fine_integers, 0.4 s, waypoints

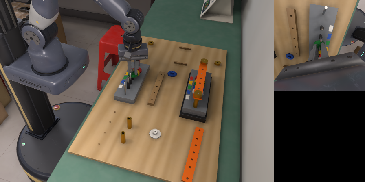R 450 52 881, 0 -1 -100, -87 -50 0, 13. Base. Camera 773 -647 1521, -29 66 -70, 92 40 0
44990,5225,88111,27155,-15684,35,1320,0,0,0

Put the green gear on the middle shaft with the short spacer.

44904,5227,87165,27166,-15686,58,2820,1,0,-1
